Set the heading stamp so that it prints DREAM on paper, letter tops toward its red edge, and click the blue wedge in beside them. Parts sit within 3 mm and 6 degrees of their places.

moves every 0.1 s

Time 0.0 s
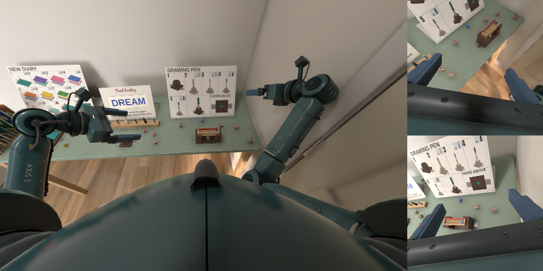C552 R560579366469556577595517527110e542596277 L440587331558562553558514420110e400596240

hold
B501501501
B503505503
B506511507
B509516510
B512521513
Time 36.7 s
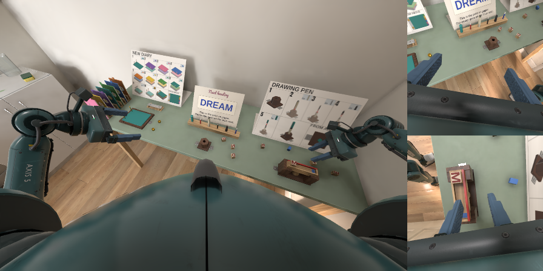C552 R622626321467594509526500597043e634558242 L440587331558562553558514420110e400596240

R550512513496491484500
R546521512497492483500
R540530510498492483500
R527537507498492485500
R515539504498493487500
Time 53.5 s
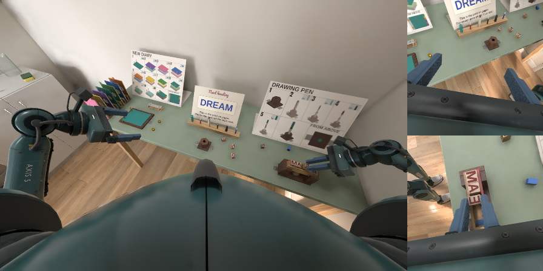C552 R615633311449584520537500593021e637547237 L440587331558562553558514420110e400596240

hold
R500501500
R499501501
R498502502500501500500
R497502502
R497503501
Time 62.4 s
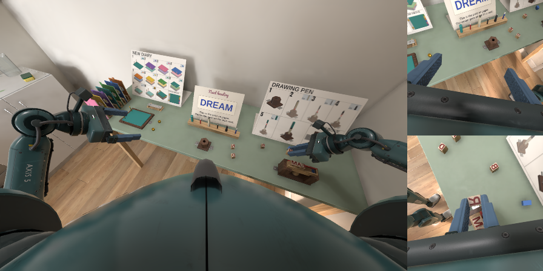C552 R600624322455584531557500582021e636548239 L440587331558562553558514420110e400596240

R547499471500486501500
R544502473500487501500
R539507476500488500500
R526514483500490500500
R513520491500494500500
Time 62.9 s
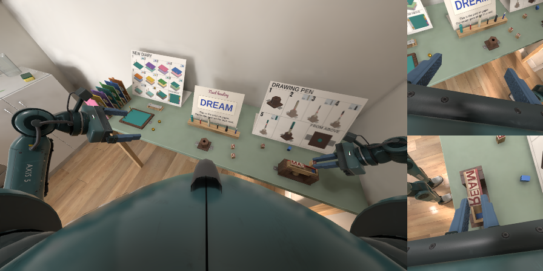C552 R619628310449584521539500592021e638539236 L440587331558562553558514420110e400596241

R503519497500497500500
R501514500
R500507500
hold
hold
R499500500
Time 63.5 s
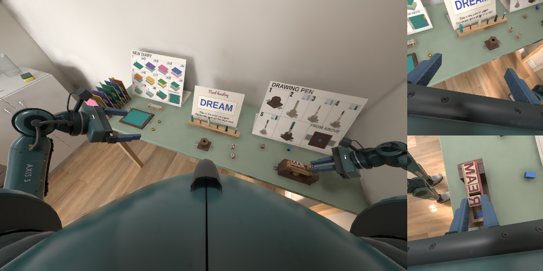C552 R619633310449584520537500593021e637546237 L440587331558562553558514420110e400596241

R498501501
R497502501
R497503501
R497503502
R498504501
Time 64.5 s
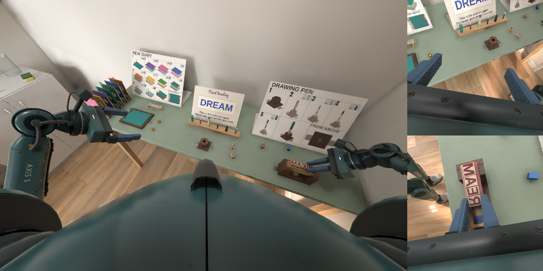C552 R617636310449584520537500593021e636549237 L440587331558562553558514420110e400596240

R499503500
hold
R500502500
R500503500
R500500500
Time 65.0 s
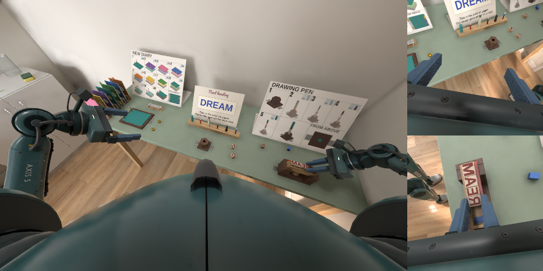C552 R617637311449584521537500593021e636550237 L440587331558562553558514420110e400596241

hold
hold
hold
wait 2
R500500500500500500514
R500500500500500500513
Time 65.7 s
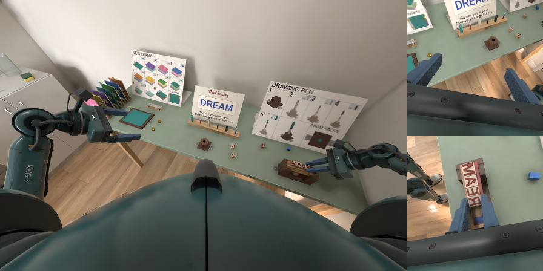C552 R617637311449584520537500593021e636550237 L440587331558562553558514420110e400596240

hold
hold
R500499500
R500489500
R499477500500500500504
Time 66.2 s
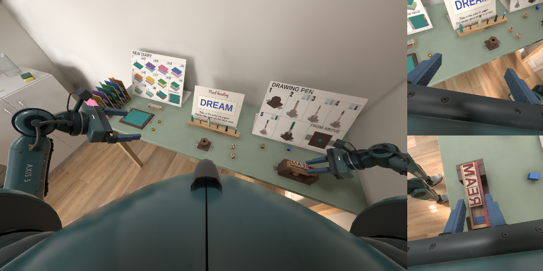C552 R617636310449584520537500593034e636549237 L440587331558562553558514420110e399596240

R488471504500497500500
R473473510500494501507
R459483515501492502500
R452495517501492502510
R449502518500492501500
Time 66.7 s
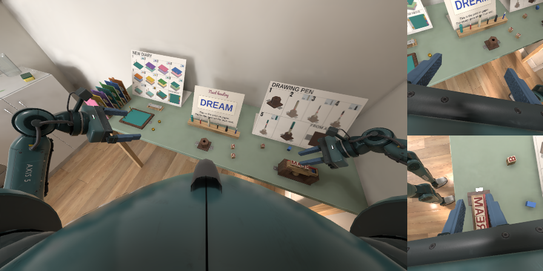C552 R602625316446583516528500596041e636549239 L440587331558562553558514420110e400596241

R448504518500492501500
R448504518500491502500
R448504518501492502500
R448504518501492502500
R448504517500492501500
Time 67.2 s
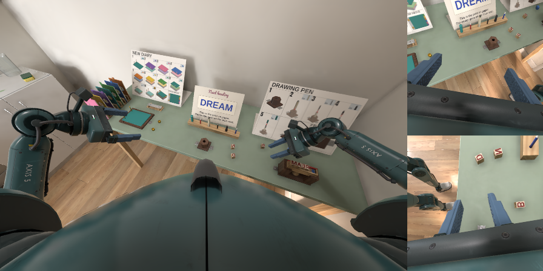C552 R574627326442581508513500599044e628568251 L440587331558563553558514420110e400596241

R449504518500492501500
R449505518500492502500
R451511517500492502500
R454519515500492501500
R466529511501492501500
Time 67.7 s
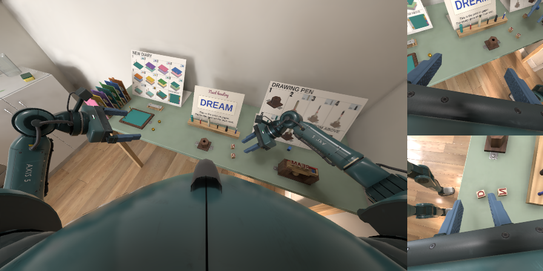C552 R548632335440580498498501600044e612580268 L440587331558563553558514420110e400596241

R479536507501493502500
R491533503500495501500
R497525501
R500514500500499500500
hold
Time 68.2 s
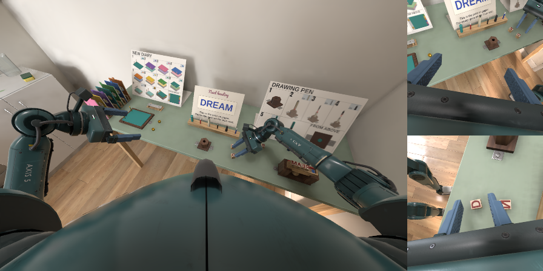C552 R543647337439579493489500599044e603586272 L440587331558562553558514420110e400596240

hold
hold
R501509499500500500490
R501518498
R500520497500501500500
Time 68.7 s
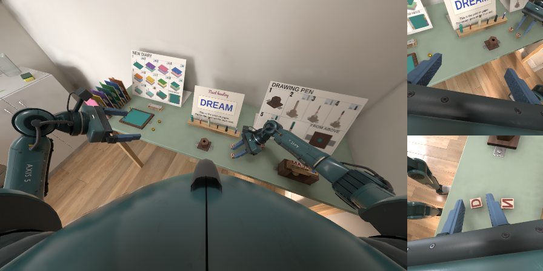C552 R543650336439579493489500599034e602587272 L440587331558562553558514420110e400596241

R500515499
R500508500
R500503500
hold
R501500500500500500466
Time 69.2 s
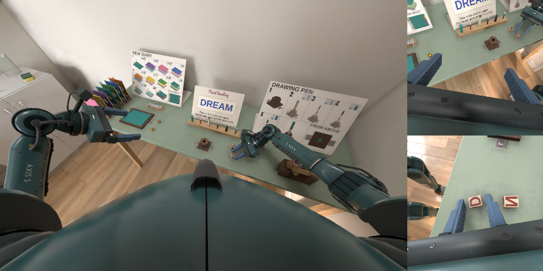C552 R543655336439579494490500600034e600588272 L440587331558562553558514420110e400596240

hold
hold
R500500500
R500499500
R500493500
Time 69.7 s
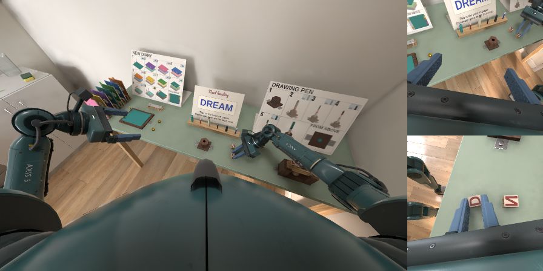C552 R543654336438579494490500600021e601588272 L440587331558562553558514420110e400596240

R500486500
R500478500
R500474500
R500482501
R499493500
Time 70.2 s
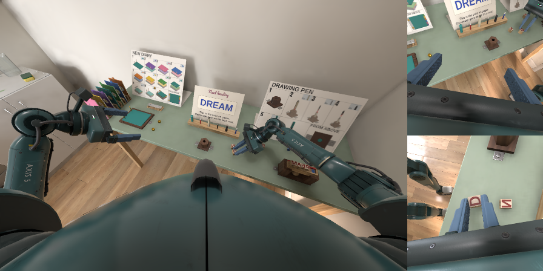C552 R543645336439579494490500600021e605585272 L440587331558562553558514420110e400596241

hold
R500500500
R501498500
R501487500500501500500
R503474499500504500500
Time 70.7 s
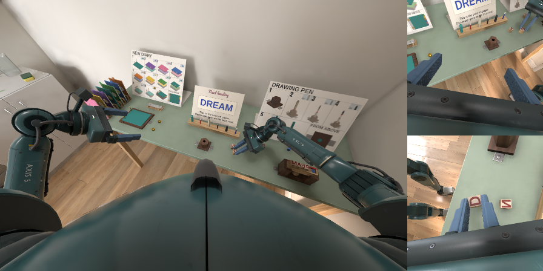C552 R543642336438579494491500600021e606584271 L440587331558562553558514420110e400596240

R512464496500506500500
R523461492500507500500
R536469488500507500500
R544482485500507500500
R549492483500507500500
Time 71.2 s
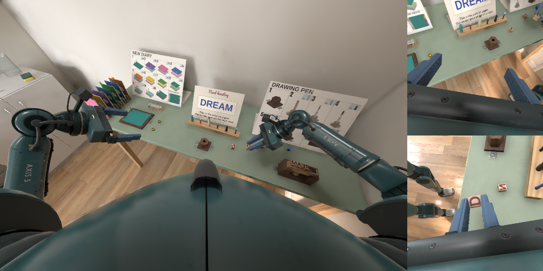C552 R557626331439579502503500600021e620575261 L440587331558562553558514420110e400596240

R550496483500507500500
R551498483500507500500
R551498483499507500500
R551498483499507500500
R551498483500508500500
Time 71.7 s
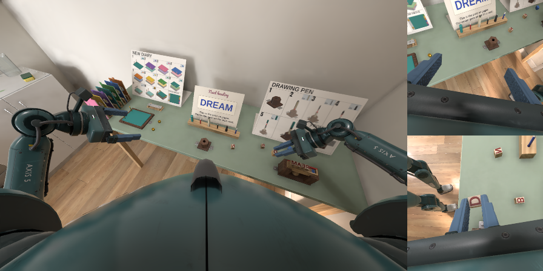C552 R584625322440579510516500599021e632562245 L440587331558562553558514420110e400596240

R551499482500508500500
R551499482500507500500
R551499483500507500500
R550499483500507500500
R547502484500507500500
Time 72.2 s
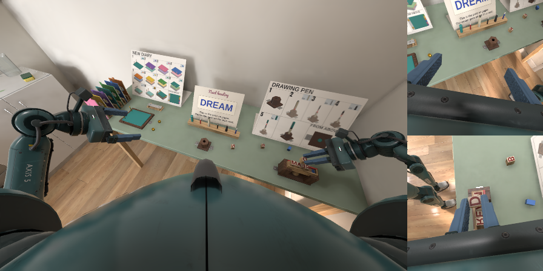C552 R611624313441579519530500595021e637544237 L440587331558562553558514420110e400596240

R542507486500506500500
R527515490499505500500
R513520495499503500500
R503519498
R500513500
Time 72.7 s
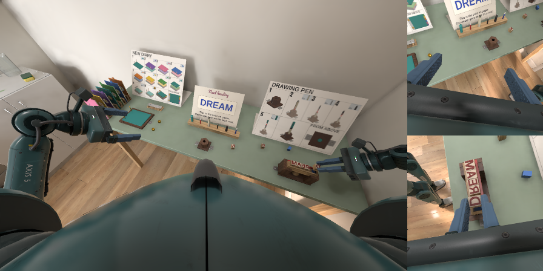C552 R623631308443579523537500593021e637546236 L440587331558562553558514420110e400596240

R499507500
hold
hold
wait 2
R498501501
R497502502
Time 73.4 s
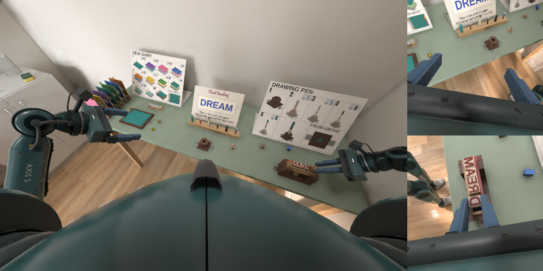C552 R623633308443579522537500593021e637548236 L440587331558562553558514420110e400596241

R496503502
R497503501
R499504500
R500504500
R500505500
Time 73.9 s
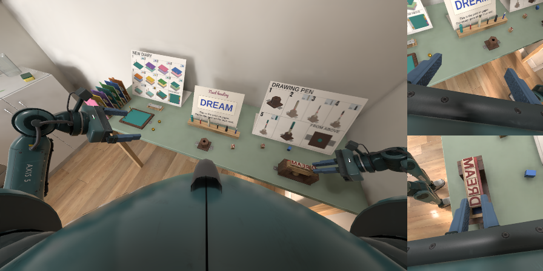C552 R622635309443579522537500593021e636550236 L440587331558562553558514420110e400596240

R499504500
R499503501
R499503501
R499503500
R500502500
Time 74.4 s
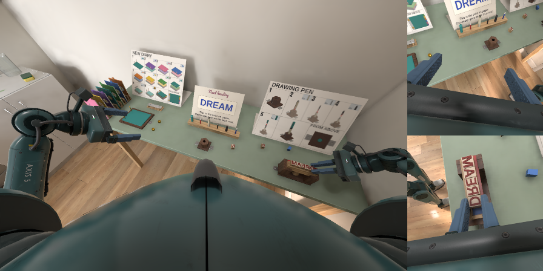C552 R621637309443579522537500593021e636552236 L440587331558562553558514420110e400596241

R500502500
R500503500
R500500500
hold
hold
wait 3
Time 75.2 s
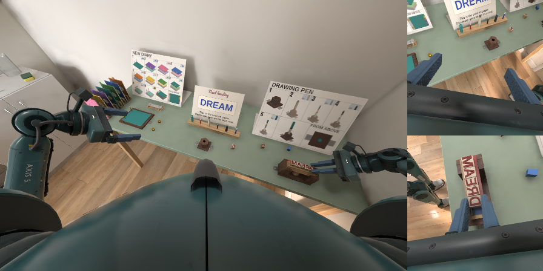C552 R621637309443579522537500593021e636552236 L440587331558562553558514420110e400596240

R500500500500500500514
R500500500500500500513
hold
hold
hold
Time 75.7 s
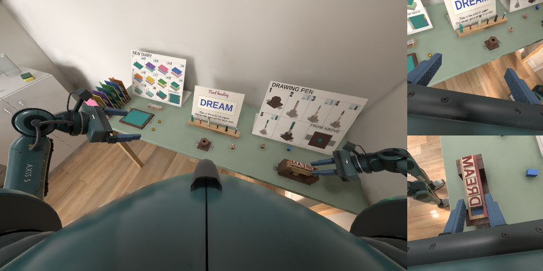C552 R621637309443579522537500593034e636552236 L440587331558562553558514420110e400596241

R500493500
R500481500500501500503
R500473509500503500500
R499473523500506499506
R498482537500508498500
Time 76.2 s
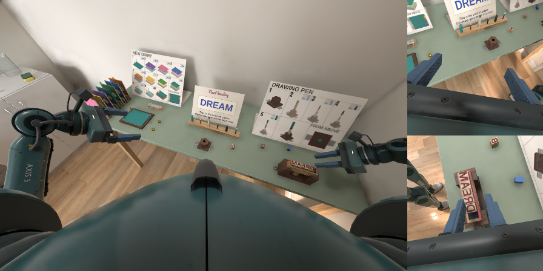C552 R621626315445580526543500591034e637545237 L440587331558562553558514420110e400596241

R498496546499509498509
R498506551499510498500
R497510553499510498500
R497516549499510497500
R497525544498510497500
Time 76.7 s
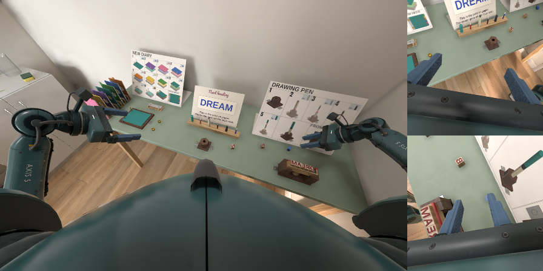C552 R620631341453582533557500582043e630564251 L440587331558562553558514420110e400596240

R498533533499510498500
R499538520499509498500
R501535508499507498500
R501526502
R501515500500502499500
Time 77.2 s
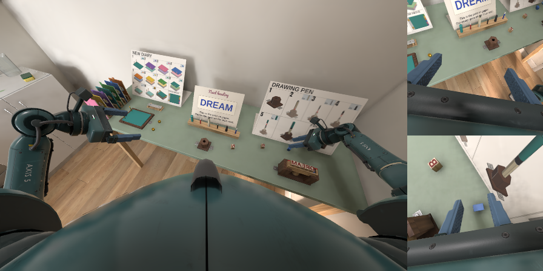C552 R620646349459584536566500575043e621573262 L440587331558562553558514420110e400596240

R500507499
R500502499
hold
R500500500500500500491
R500506500
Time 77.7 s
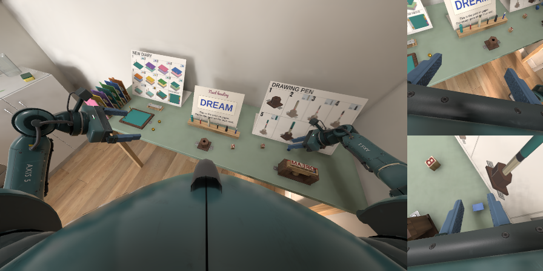C552 R620647349460584537567500574037e620574262 L440587331558562553558514420110e400596240

R500515500
R500519500
R501517500
R500510500
R500504500
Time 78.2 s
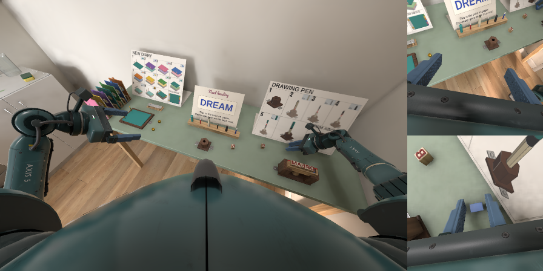C552 R620655349459584537567500574034e616577265 L440587331558562553558514420110e400596240

hold
R500501500500500500466
hold
R500500500
hold
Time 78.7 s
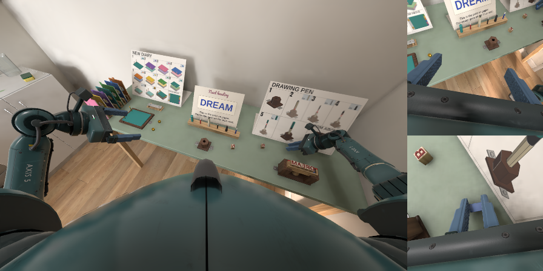C552 R620655349459584537567500574021e616577265 L440587331558562553558514420110e400596240

hold
R500496500
R500489500
R501481500
R500474500
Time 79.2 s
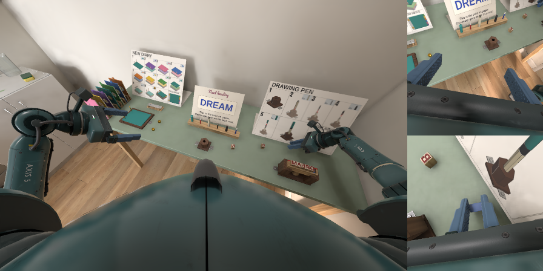C552 R620649349460584537567500574021e619576263 L440587331558562553558514420110e400596241

R500478500
R500489500
hold
hold
R499499500500502500500
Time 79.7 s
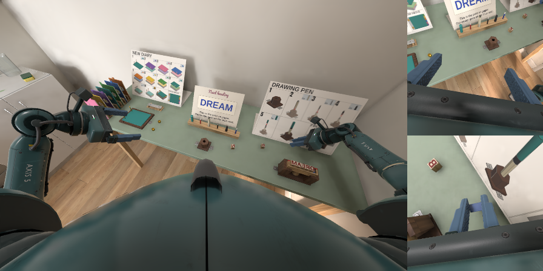C552 R620645349459584537567500574021e621573261 L440587331558562553558514420110e400596240

R500494500499508499500
R501489500498516497500
R501483499496524496500
R500480498496530497500
R500478496496533498500
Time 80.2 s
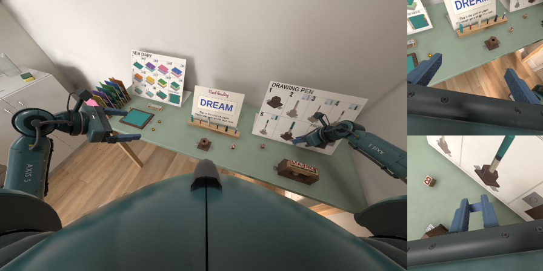C552 R620637348480588544590499543021e628566254 L440587331558562553558514420110e400596241

R500479493495533499500
R501480490495533499500
R501482487495533500500
R501485484496534500500
R501488482497534500500
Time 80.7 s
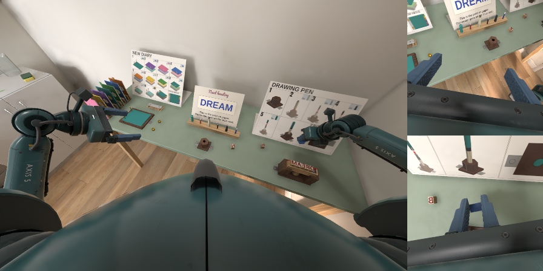C552 R620628341506591541599500485021e633558249 L440587331558562553558514420110e400596241

R501491480498534501500
R502493479499534501500
R502496478499534500500
R501497478500533500500
R501498478501533500500
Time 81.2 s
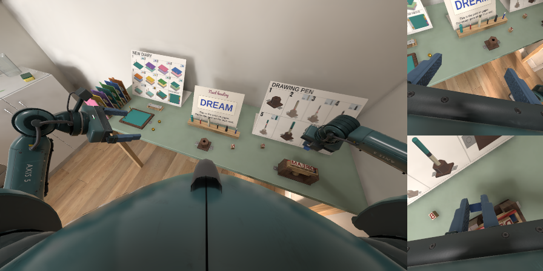C552 R621625330527592529573500431021e633557246 L440587331558562553558514420110e400596240

R501499478501534499500
R501499478501534498500
R500499478501533497500
R501500477501533495500
R501501477501533495500
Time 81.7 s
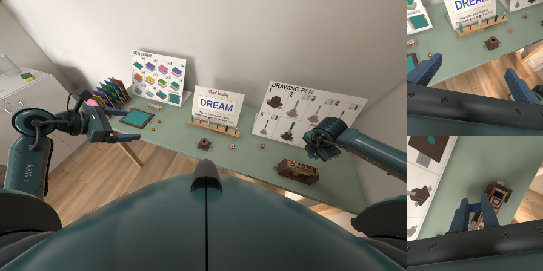C552 R621625318545589509521500402021e631562247 L440587331558562553558514420110e400596241

R501502478501533495500
R501504479500532494500
R500507483499529494500e491513511
R500510488499525495500e493507514
R500511493499518497500e495503512
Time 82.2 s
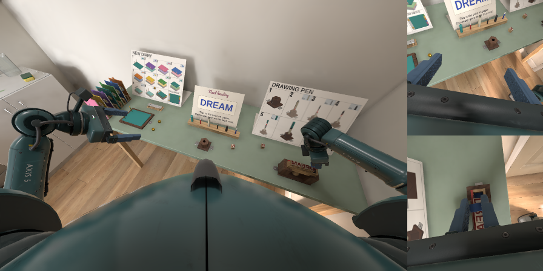C552 R621628309551584483469500405021e628568252 L440587331558562553558514420110e400596240

R500510497499511498500e496503508
hold
hold
hold
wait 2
R502501499
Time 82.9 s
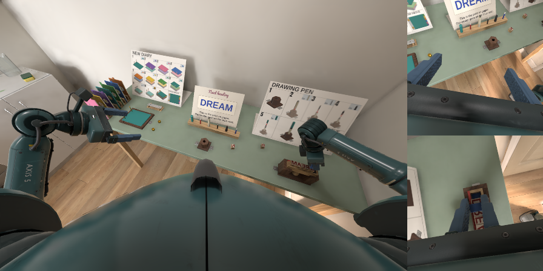C552 R621630309551584479463500407021e626569254 L440587331558562553558514420110e400596240

R504501499
R505500498
R505500498
R505500498
R505500498
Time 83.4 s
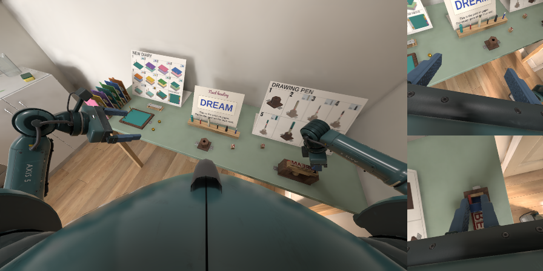C552 R624630308551584479463499407021e627568253 L440587331558562553558514420110e400596240

R505500498
R505501498
R505501498
R505501498
R505501498
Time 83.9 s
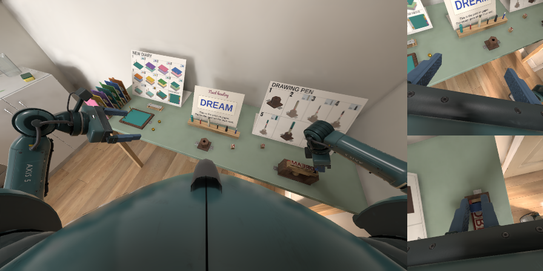C552 R626631307551584479463500407021e628566252 L440587331558562553558514420110e400596240

R504502499
R503504499
R501505500
R500506500
R499505500
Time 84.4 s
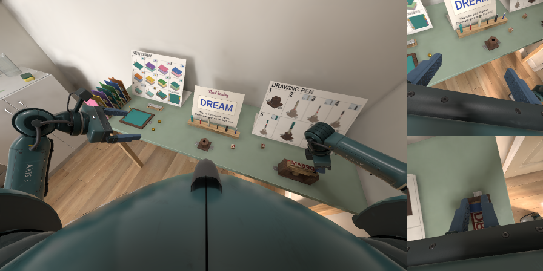C552 R628633306551584479463499407021e628567251 L440587331558562553558514420110e400596240

R499505500
R499505501
R499506500
R499505500
R500504500
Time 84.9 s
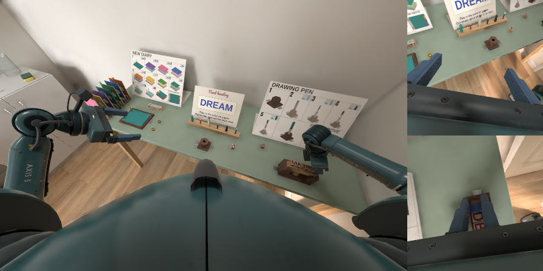C552 R627635307551584479463500407021e628568252 L440587331558562553558514420110e400596240

R500504500
R500504500
R500504500
R500503500
R500503500
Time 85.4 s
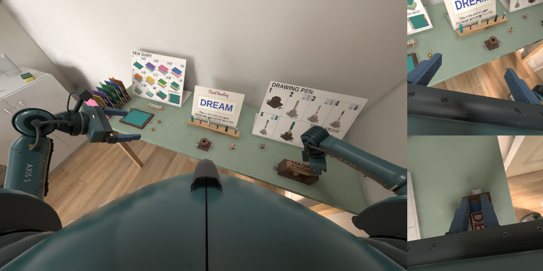C552 R627637307551584479463499407021e627569252 L440587331558562553558514420110e400596240

R500503500
R500504500
R500504500
R500505500
R500501500
hold
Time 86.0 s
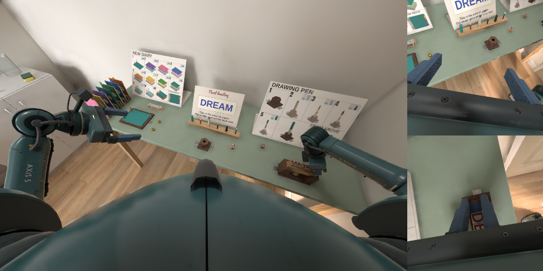C552 R627637307551584480463500407021e627569252 L440587331558562553558514420110e400596240

hold
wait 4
R499499500
R499498500
R500497500
R500497500
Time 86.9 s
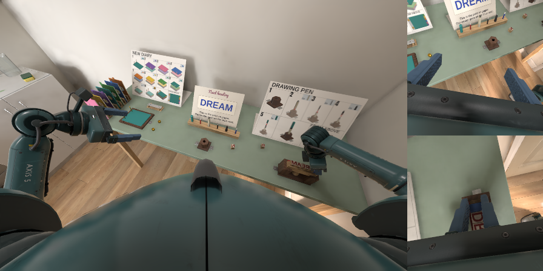C552 R627637306551584479463499407021e627569252 L440587331558562553558514420110e400596240

hold
hold
hold
R501497500
R500493500
R500490500
